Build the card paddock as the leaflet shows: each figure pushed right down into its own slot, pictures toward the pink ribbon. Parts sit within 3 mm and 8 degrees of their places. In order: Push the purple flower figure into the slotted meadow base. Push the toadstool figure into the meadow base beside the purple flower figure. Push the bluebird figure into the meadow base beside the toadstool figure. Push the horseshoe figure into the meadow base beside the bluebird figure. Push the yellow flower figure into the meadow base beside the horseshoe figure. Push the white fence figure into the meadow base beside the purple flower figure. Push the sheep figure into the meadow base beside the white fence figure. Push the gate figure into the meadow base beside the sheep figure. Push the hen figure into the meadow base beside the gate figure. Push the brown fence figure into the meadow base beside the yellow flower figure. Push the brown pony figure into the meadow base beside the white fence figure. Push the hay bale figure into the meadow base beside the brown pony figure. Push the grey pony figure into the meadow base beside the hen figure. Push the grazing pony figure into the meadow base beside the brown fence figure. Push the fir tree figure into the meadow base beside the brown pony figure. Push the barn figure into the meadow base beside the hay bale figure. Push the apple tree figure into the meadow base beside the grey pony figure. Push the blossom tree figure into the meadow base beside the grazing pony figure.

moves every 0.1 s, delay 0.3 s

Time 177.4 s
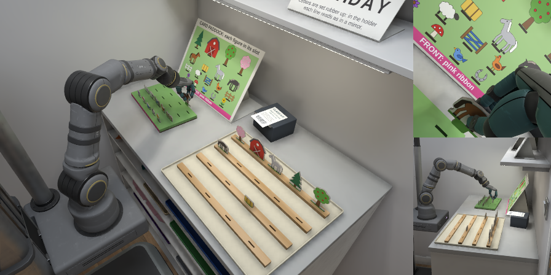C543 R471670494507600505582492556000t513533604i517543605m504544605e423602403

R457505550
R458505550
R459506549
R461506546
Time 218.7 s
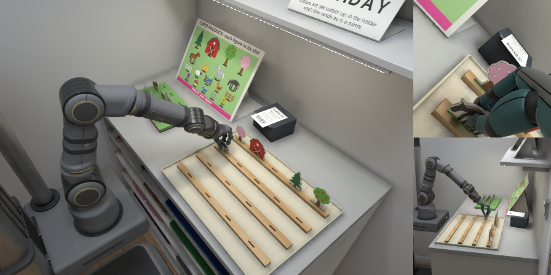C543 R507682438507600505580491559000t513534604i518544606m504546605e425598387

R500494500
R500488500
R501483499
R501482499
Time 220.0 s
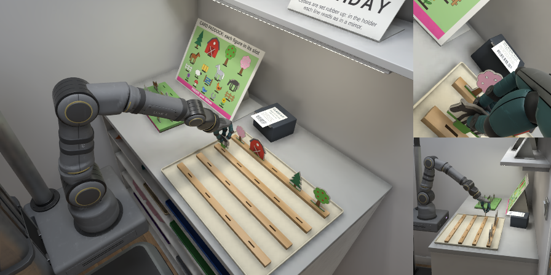C543 R507675438507600505580491559000t513534604i519544606m503545605e422598385

R497465539500502500500
R495467549500503500500
R493476556
R490487560501503500500
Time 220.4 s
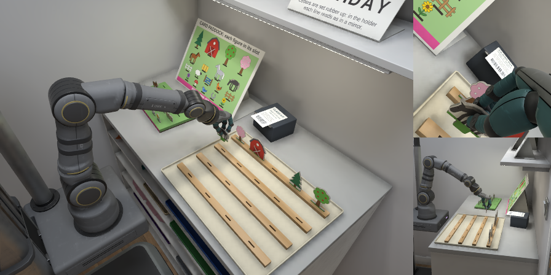C543 R507668441507600505581491559000t513534604i519544606m503545605e420597385

R484497561501503500500
R476501559501503500500
R465503553501503499500
R456503546
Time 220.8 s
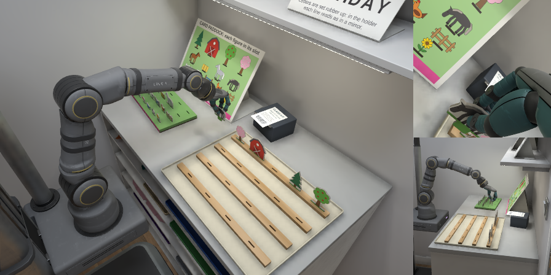C543 R504659459507600504582491556000t513534604i519544606m503546605e422598390

R448503537501503499500
R443503529
R440503523501503500500t503513495
R441505519
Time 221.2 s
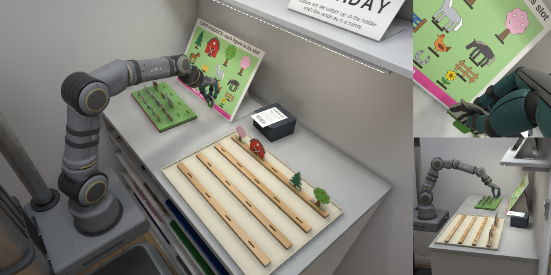C543 R493660478508600505584491553000t513534604i519544606m503546605e423600398

R450517515500503500500
R462530511
R478538506500502500500
R490536503500502501500
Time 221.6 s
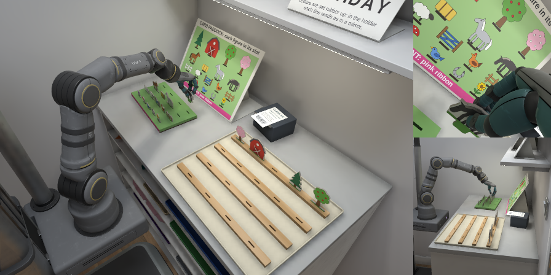C543 R473661486509599506586489551000t513534604i519544606m503546605e417599398

R498527500
R501518499
R501509499
hold
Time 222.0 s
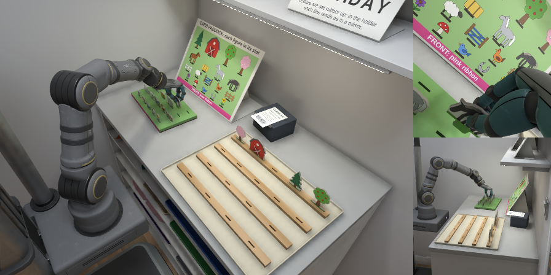C543 R463671489509599505587489548000t513534604i519544606m503545605e415600401

hold
R501500500
hold
hold
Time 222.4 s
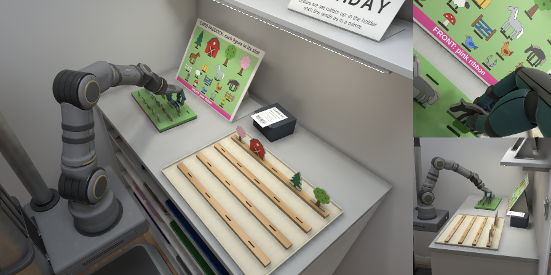C543 R463676489509600505587490548000t513534604i519544606m503545605e416601403

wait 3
R501500499
hold
hold
R501500499
R501503498
R501505498500500499500
R501507498
R501507499
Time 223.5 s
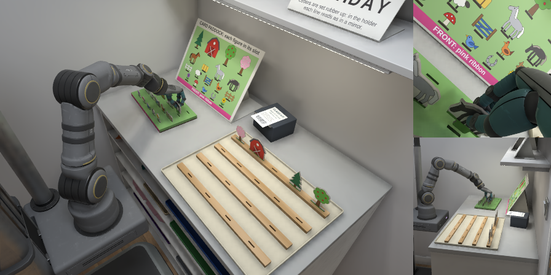C543 R463677489508600505587490548000t513534604i519544606m503545605e416601403

R501507500
R501507500
R501506500
R501506499
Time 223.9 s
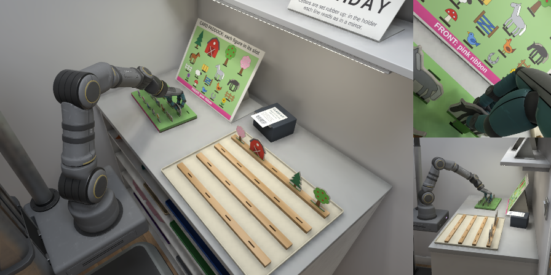C543 R463679489509599505587489548000t513534604i519544606m503545605e416601404

R501507499
hold
hold
hold
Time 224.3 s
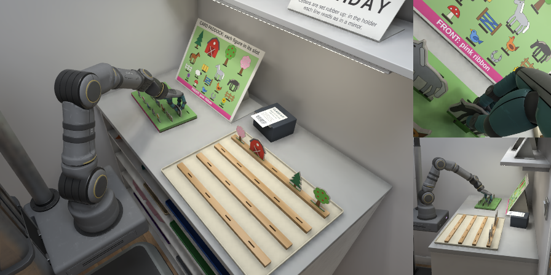C543 R463681489509599505587489548000t513534604i519544606m503546605e416602405

Rt503512496i498491497
Rt501506498i499496499m500498499
Rt500499500i501500500m500501500
Rt500499500i501501500
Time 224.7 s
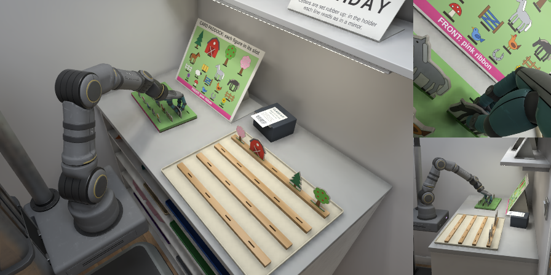C543 R463682489509599505587489548000t513534604i519544606m503545605e416602405

Rt500499500i500503500m500502500
Rt500498500m500503500
Rt500496500i500504500m500504500
Rt500494500i500507499m500505500
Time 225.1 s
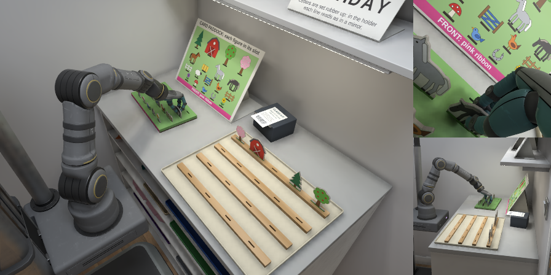C543 R463682489509599505587489548002t513532605i519545606m503547605e416602405

R500500500
Ri499504500
Ri499501500
R501497500
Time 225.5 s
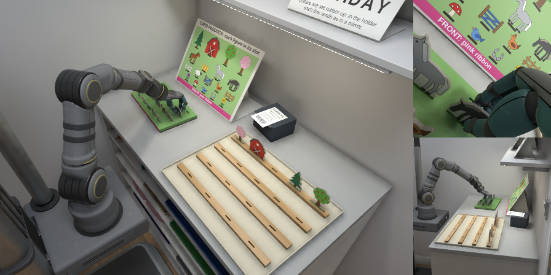C543 R463682489509599505587489548011t513527605i519551606m503551605e416602405

R501492499
R501485499
R501478499
R506475497
R514475493500499500500
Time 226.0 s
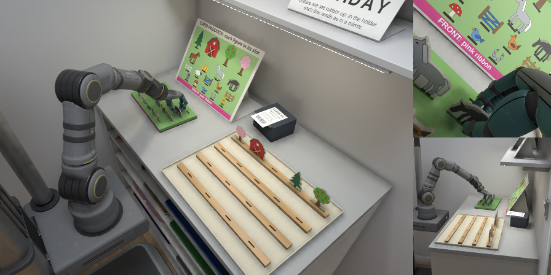C543 R463682489509599505587489548015t513526605i518553605m503553605e416602405

R528480484
R542485476500498501500
R552488470
R557489467500498501500
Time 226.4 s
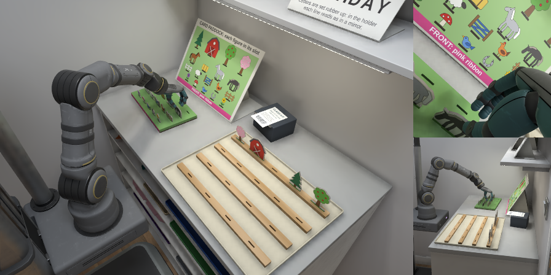C543 R465674488509599505587489548015t513526605i518553605m503553605e416601402

R559489466500498500500
R559489465
R559489464500498500500
R558489463500498500500
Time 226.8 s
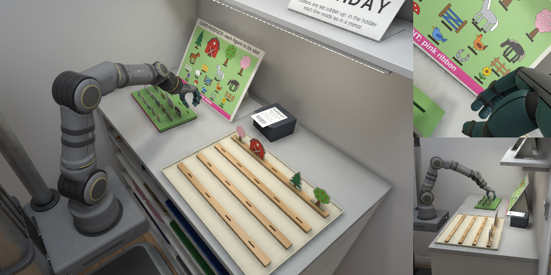C543 R480670480508600505586490550015t513526605i518553605m503553605e419599397

R557489460500498500500
R555489458500498499500
R553491456500498500500
R551494454499498500500
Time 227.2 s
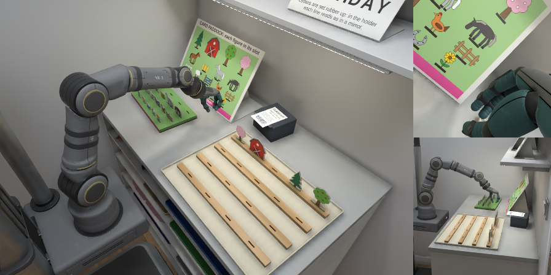C543 R500666468508600505585491552015t513526605i518553605m503553605e424600395

R549496452499498500500
R547499449500497500500
R545500447
R543500446500498500500
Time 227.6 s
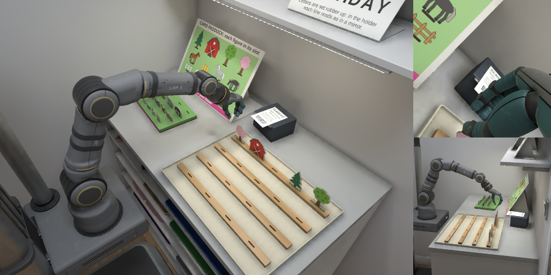C543 R519663454508600505584491553015t513526605i518553605m503553605e431601393

R541500445500498500500
R540500444
R539500443500498500500
R538500443500498499500
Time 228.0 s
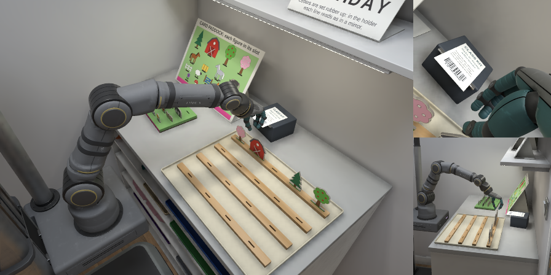C543 R535663437507600505583491556015t513526605i518553605m503553605e440604388

R534500449500498499500
R529501455
R521502468500499500500
R514505479
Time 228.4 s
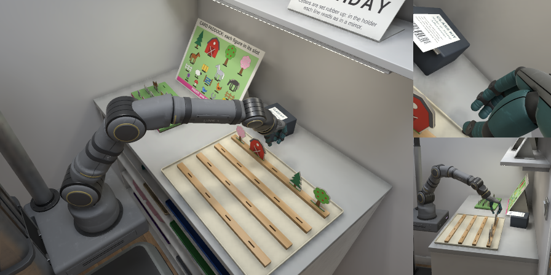C543 R548662419507600505581491558015t513526605i518553605m503553605e449610383

R508505490
R504503495
hold
hold
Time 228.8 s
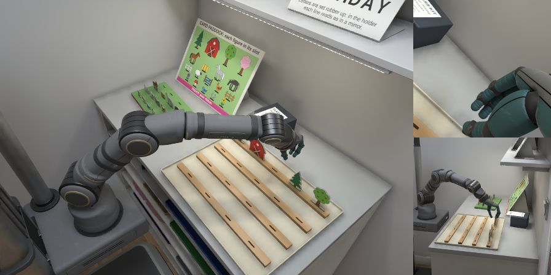C543 R557663406507600505580491559015t513526605i518553605m503553605e456616378

hold
hold
hold
R499500501
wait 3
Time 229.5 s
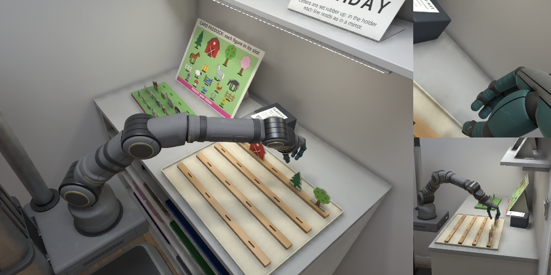C543 R558664405507600505580491559015t513526605i518553605m503553605e457617378

hold
B500494500
B499483500
R501500499 B498473500
B498473500
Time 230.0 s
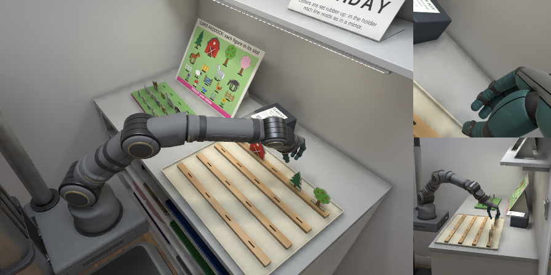C543 R558664405507600505580491559015t513526605i518553605m503553605e457617378

B499484500
hold
hold
hold
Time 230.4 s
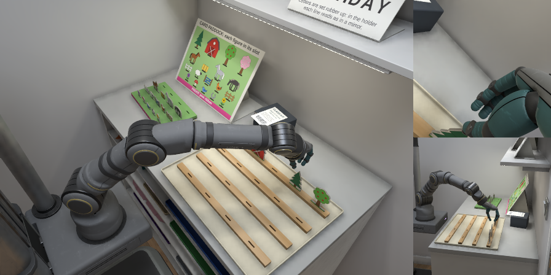C543 R562664398507600505580491559015t513526605i518553605m503553605e462617371

hold
R501506499
R500513500
R500523500
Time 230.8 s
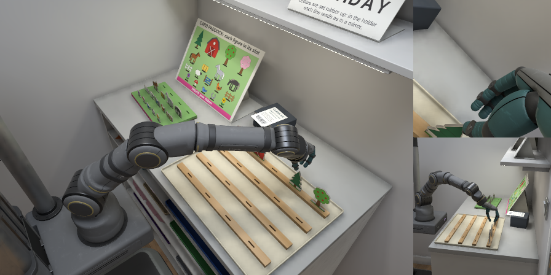C543 R563664397507600505580491559015t513526605i518553605m503553605e462617370

R500529500
R500532500
R500530499
R500524499
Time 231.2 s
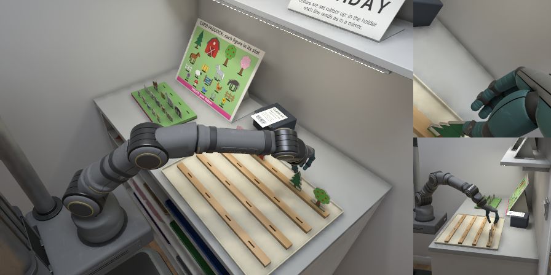C543 R563668397507600505580491559015t513526605i518553605m503553605e463617369

R500516500
R500509500
hold
R500501500
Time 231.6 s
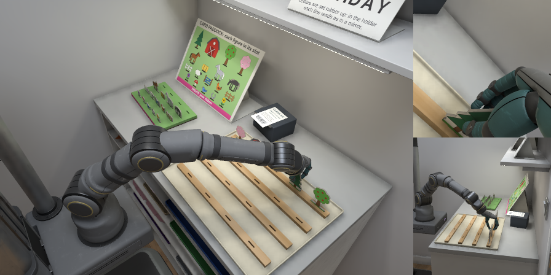C543 R563678397507600505580491559015t513526605i518553605m503553605e464618369

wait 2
Rt499506500i500495500m500495500
hold
Rt500506500i500495500m500495500
Rt500506500i500494500m500495500
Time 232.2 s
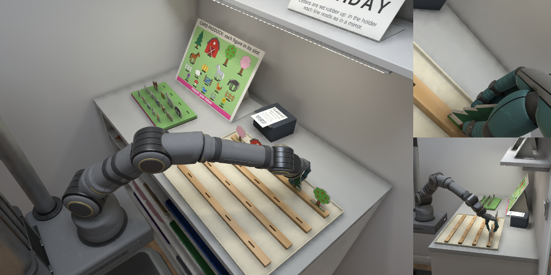C543 R563680397507600505580491559015t513526605i518553605m503553605e464619368

Rt500505500i500495500m500495500
Ri500495500m500495500
Rt501506498i500497498m500499499
Rt501512495i499494497m500498498
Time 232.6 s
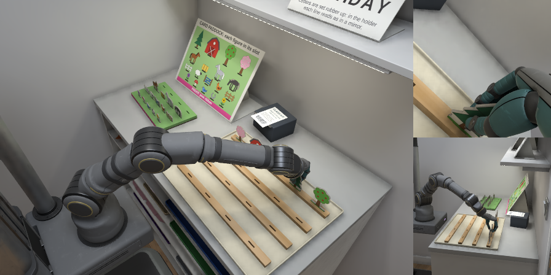C543 R563680397507600505580491559002t513532605i518547606m503547605e464619368

Rt502516493i499492496m501497497
Rt501514494
Ri499490496m500495498
hold
